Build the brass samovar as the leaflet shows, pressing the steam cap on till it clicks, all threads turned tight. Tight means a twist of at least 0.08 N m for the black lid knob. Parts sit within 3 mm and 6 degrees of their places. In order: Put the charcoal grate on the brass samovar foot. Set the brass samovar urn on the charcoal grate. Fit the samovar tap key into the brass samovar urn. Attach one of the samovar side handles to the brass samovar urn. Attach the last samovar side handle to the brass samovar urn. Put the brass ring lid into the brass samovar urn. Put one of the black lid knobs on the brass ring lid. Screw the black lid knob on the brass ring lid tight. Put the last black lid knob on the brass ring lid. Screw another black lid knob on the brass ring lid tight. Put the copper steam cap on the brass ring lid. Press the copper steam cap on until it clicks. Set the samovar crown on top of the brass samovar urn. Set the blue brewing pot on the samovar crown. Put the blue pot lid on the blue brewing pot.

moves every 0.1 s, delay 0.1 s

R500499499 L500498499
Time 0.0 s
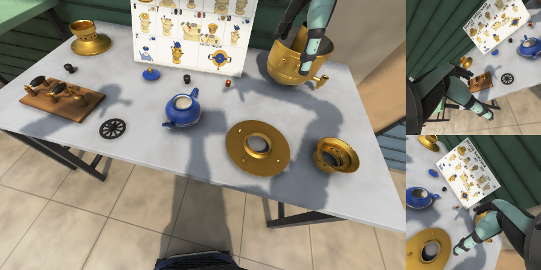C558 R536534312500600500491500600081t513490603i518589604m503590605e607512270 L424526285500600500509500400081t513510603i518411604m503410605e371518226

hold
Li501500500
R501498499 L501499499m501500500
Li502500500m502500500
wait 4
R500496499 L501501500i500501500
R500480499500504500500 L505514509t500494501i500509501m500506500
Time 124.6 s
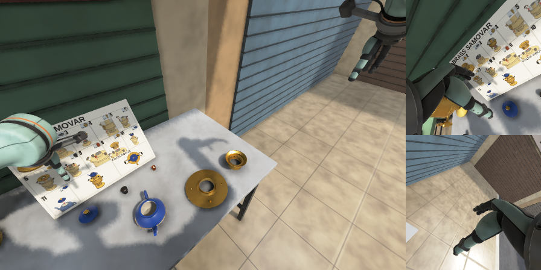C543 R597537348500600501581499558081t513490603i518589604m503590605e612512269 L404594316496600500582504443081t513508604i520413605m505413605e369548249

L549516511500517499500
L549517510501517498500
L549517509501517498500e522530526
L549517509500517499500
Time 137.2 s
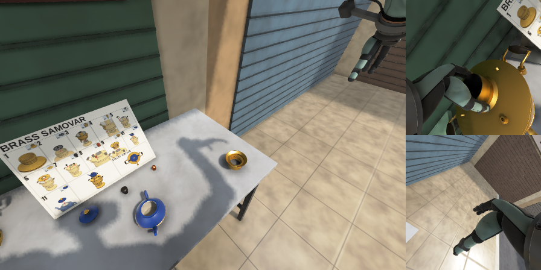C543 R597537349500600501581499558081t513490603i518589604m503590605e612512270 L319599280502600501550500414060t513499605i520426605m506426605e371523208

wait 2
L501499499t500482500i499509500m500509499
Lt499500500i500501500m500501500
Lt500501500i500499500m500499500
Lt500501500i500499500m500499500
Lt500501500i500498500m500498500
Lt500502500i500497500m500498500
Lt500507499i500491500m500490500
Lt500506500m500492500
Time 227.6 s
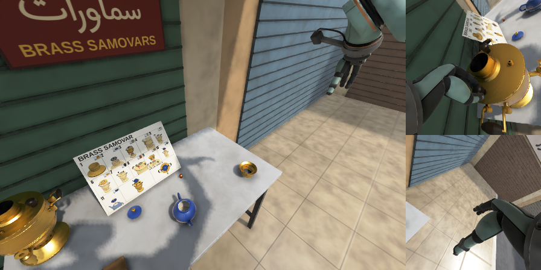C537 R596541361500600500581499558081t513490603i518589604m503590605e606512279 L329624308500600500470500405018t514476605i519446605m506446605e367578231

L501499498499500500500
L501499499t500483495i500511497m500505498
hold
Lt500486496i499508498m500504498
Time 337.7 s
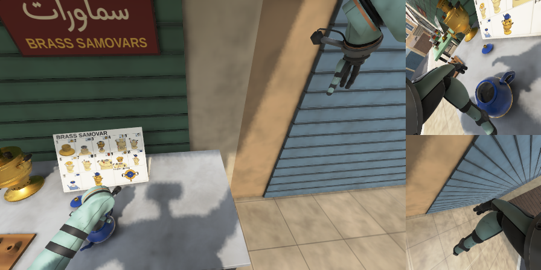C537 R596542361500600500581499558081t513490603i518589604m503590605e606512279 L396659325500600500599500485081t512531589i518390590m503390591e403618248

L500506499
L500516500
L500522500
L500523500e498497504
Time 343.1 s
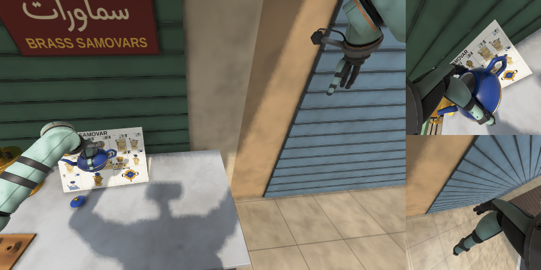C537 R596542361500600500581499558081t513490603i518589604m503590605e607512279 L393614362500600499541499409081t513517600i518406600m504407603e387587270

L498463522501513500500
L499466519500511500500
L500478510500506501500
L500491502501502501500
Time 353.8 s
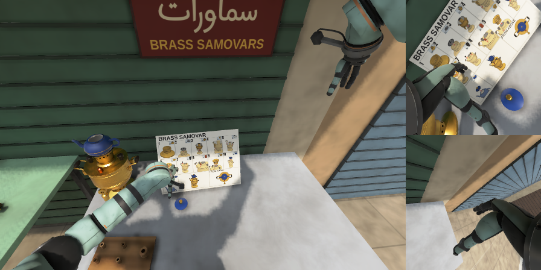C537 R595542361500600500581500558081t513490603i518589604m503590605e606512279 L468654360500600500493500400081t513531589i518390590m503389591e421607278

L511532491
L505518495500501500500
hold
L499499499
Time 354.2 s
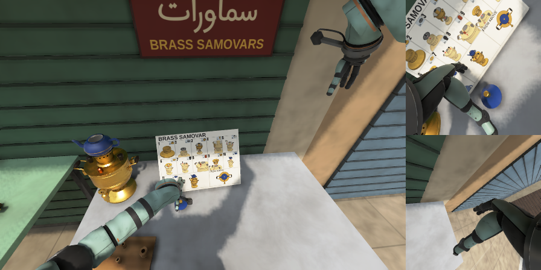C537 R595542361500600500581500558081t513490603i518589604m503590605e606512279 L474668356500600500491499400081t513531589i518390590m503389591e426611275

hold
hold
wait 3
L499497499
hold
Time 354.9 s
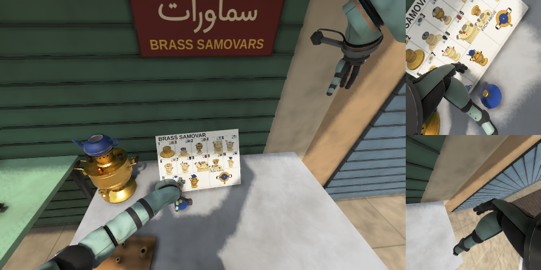C537 R595542361500600500581500558081t513490603i518589604m503590605e606512279 L474668356500600500491499400081t513531589i518390590m503389591e426611275

hold
L499499499
hold
Li500501501m500501500
Lt500496504i500505505m500503502
Lt501490509i501509509m501510508
Lt500483512i502515511m502512510
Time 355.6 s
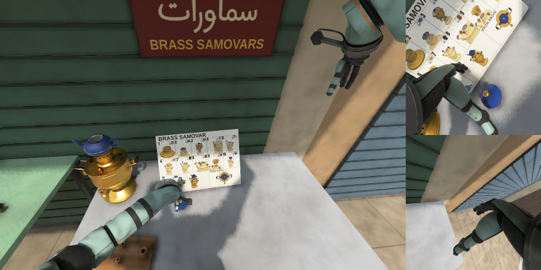C537 R595542361500600500581500558081t513490603i518589604m503590605e606512279 L474668356500600500491499400081t513531590i518391591m503390592e426611275

Lt500483510i502514509m502514510
Li501512506m501513507
Li500507503
Lt501498501m500505502
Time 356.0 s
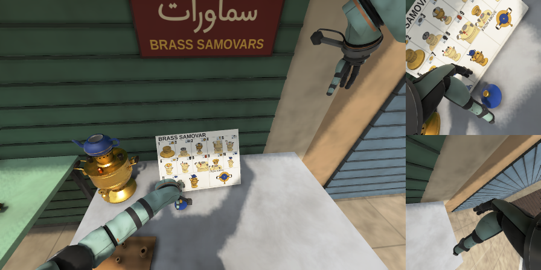C537 R595542361500600500581500558081t513490603i518589604m503590605e606512279 L474668356500600500491499400081t513513602i520407603m505405603e426611275

Lt500499501
L499505500t499490501i500509501m500506500
L498517501501500499500t499487501i500514501m500512500
L498522500t500488501i500514501m500512500
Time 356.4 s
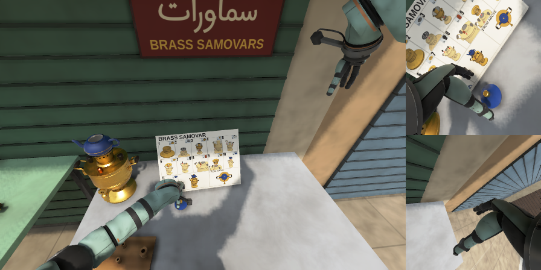C537 R595542361500600500581500558081t513490603i518589604m503590605e606512279 L474669356500600500491500400081t513509603i520413605m505411605e427611275

L498519499t500492501i500512500m500513500
L499512499t500495499i500512500m500512500
L499504499t500497498i500511500m500512500
Lt500493499i500505500m500511500
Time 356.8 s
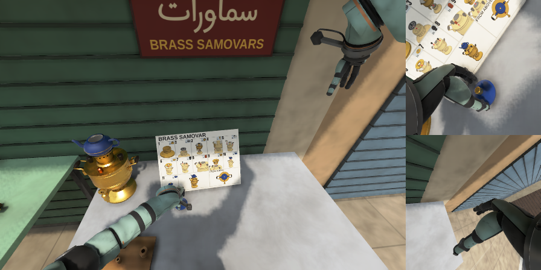C537 R595542361500600500581500558081t513490603i518589604m503590605e606512279 L474678357501600500491500400054t513496605i520431605m505428605e430611275

Lt500490500i500504500m500505500
Lt500499500i500502500m500501500
Lt500494499i500506499m500503499
Lt500499500i500501500m500502500
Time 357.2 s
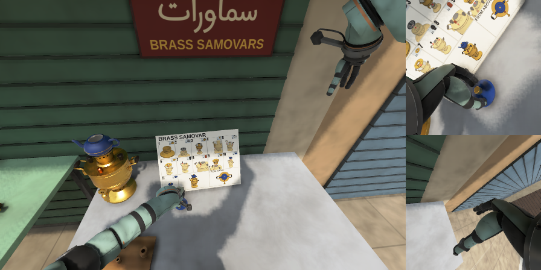C537 R595542361500600500581500558081t513490603i518589604m503590605e606512279 L474678357501600500491500400038t513488605i520438605m505437605e430611275

Lt500495500
Lt500493500i500501500m500502500
Lt500498500i500502500
Lt500495500i500505500m500504500
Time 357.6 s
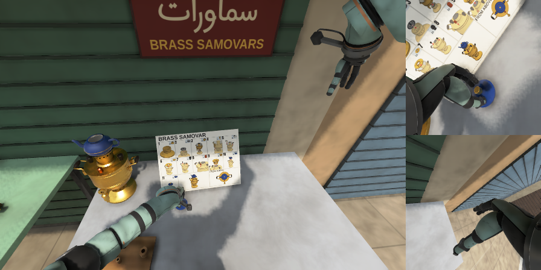C537 R595542361500600500581500558081t513490603i518589604m503590605e606512279 L474678357501600500491500400032t513484604i520440605m505439605e430611275

Lt500496500i500505500m500504500
Lt500495500i500505500m500504500
Lt500496500i500505500m500504500
Lt500496500i500505500m500504500
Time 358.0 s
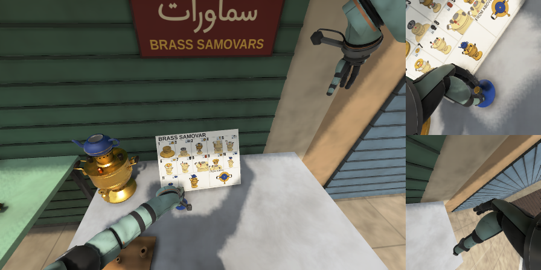C537 R595542361500600500581500558081t513490603i518589604m503590605e606512279 L474678357501600500491500400022t513479604i520445605m505443605e430611275

Lt500496500i500505500m500504500
Lt500496500i500505500m500504500
Lt500495500i500505500m500504500
Lt499500500i500501500m500504501
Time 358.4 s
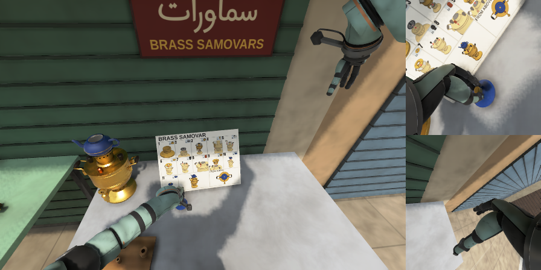C537 R595542361500600500581500558081t513490603i518589604m503590605e606512279 L474678357501600500491500400013t513475605i520451606m505448605e430611275

L499499499m500504500
Lm500505500
Lt500498499i500502499m500502499
Lt501493499i499504499
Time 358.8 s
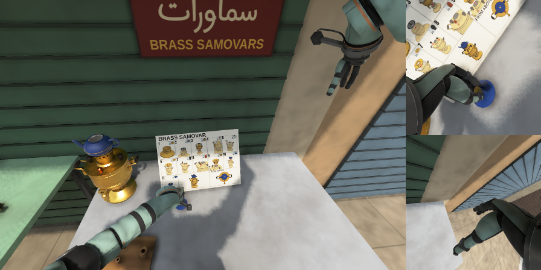C537 R595542361500600500581500558081t513490603i518589604m503590605e606512279 L473678357501600500491500400011t512476605i520451606m505453606e430611275

Lt501489497i499505498m500503498
hold
Lt501492498i499504499
Lt500494499m500503499
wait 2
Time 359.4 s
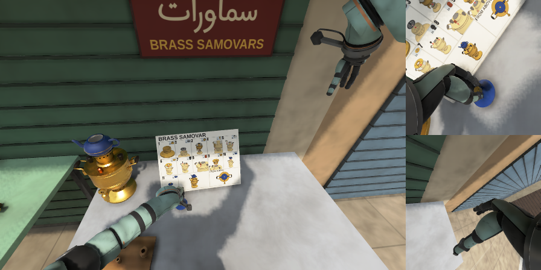C537 R595542361500600500581500558081t513490603i518589604m503590605e606512279 L473678357501600500491500400009t513474605i520452606m506453605e430611275

hold
L497482499
L494464500500499500500e483496502
L488454501e478493503
L482450503500498500500t501492497e478491503
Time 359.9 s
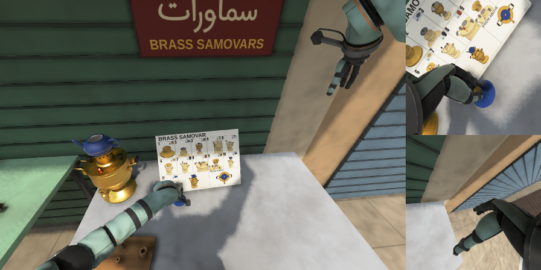C537 R595542361500600500581500558081t513490603i518589604m503590605e606512279 L472668357500600500492500400009t512474605i520452606m506453605e426611275

L478448504500497500500t501491497e479489504
L476448504500497501500i499505498m499504498
L475449504500497500500t501491498
L475450505500497500500
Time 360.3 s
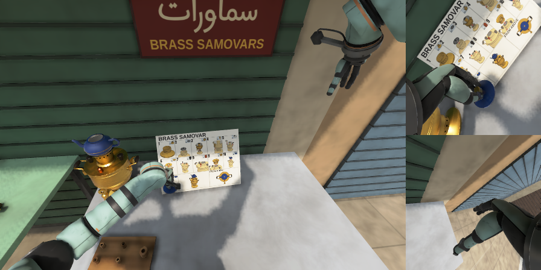C537 R596542361500600500581500558081t513490603i518589604m503590605e606512279 L462646359500600501496501400008t513474604i520452606m505453605e417607276

L474450505499497500500
L474450505499497500500
L474450504500497501500
L475450504500497501500e486477510
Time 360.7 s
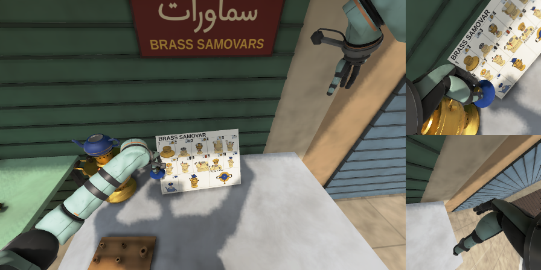C537 R596542361500600500581500558081t513490603i518589604m503590605e606512279 L451625362500600500500500400008t513474605i520452606m505453605e410600279

L474451505500496500500
L472452505500496500500
L469454506500497500500
L467456507500497500500
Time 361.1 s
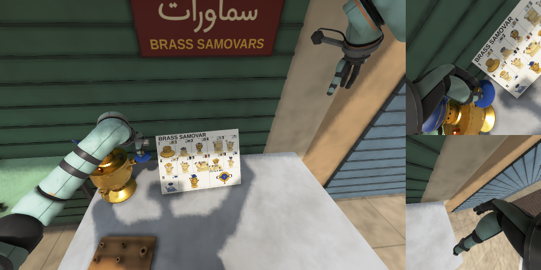C537 R596542361500600500581500558081t513490603i518589604m503590605e606512279 L439604364500600500506500400008t513474605i520452606m505453605e404590283

L464458507500496500500
L462461508500496500500
L459465509500497501500
L456468510500497501500
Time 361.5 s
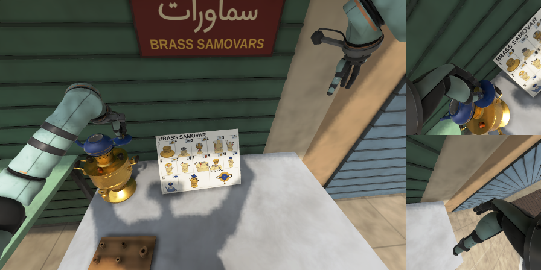C537 R596542361500600500581500558081t513490603i518589604m503590605e606512279 L423586369500600500511500401008t513474605i520452606m505453605e399579285

L453473511500497500500
L452481512501497500500
L453497511501498501500
L458513510500498501500
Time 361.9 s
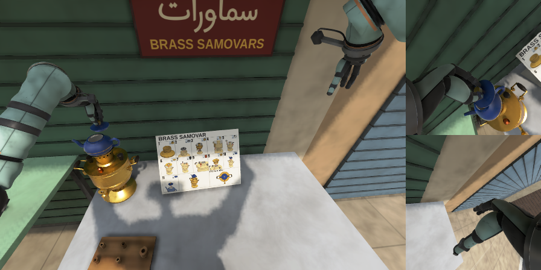C537 R596542361500600500581499558081t513490603i518589604m503590605e606512279 L403577374500600500515500401008t513474605i520452606m505453605e396568287

L474524506
L490529502501499501500
L498519499t500492498i499504499m500503499
Lt500494498m500502499
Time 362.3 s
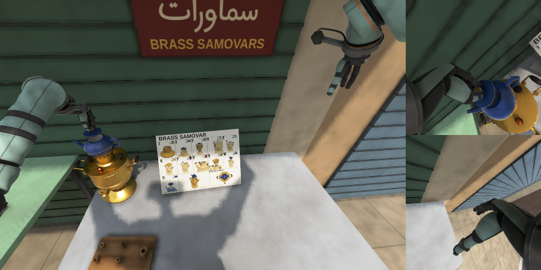C537 R596541361500600500581499558081t513490603i518589604m503590605e607512279 L393588377500600500516500401008t513474605i520452606m505453605e395570285

L500499498
hold
hold
hold
hold
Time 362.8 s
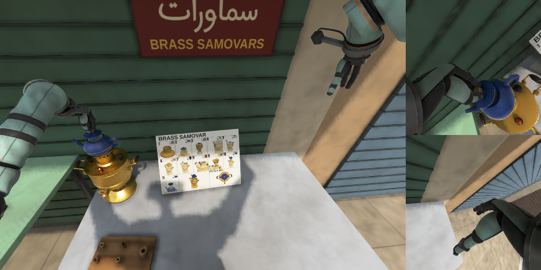C537 R596541361500600500581499558081t513490603i518589604m503590605e606512279 L393588377499600500516500401009t512474604i520452606m505453605e394571285

hold
L501498498
hold
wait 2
L501503499500499500500
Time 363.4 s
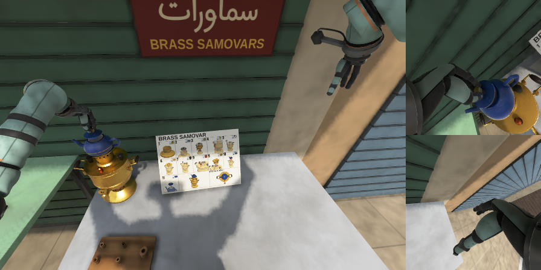C537 R596541361500600500581499558081t513490603i518589604m503590605e606512279 L393588377499600500516500401009t512474604i520452606m505453605e394571285

L501507500
L500509500500500499500
L500510499
L500506499
